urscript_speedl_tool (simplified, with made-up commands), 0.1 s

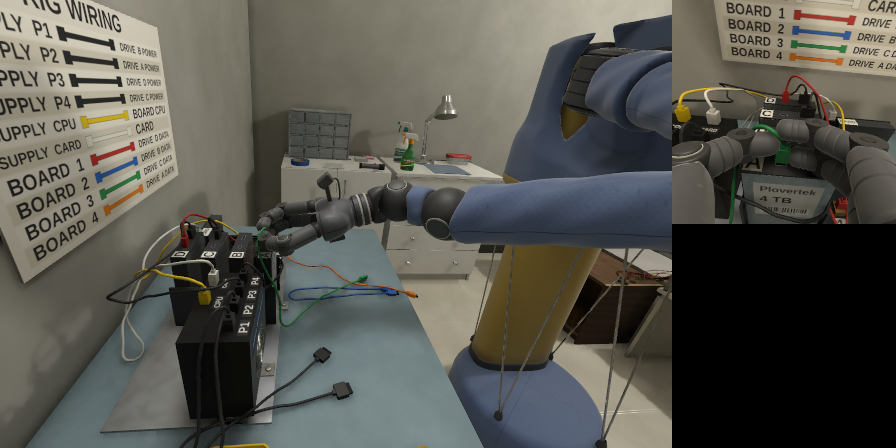R -123 254 498, -95 28 -11, -12 -3 99, 1, tips 0 -15 157, 15 2 158, -15 14 160. Base. Camera 1231, 3 41 91, 100 -7 0

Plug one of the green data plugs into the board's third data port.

speedl(in_tool([-0.004, 0.002, 0.001, 0.00, 0.00, 0.00]), a=5)
rq_move(255)
set_thumb([0.000, 0.000, 0.000])
set_index([0.000, 0.000, 0.000])
set_middle([0.000, 0.000, 0.000])
set_base([0.000, 0.000, 0.00])
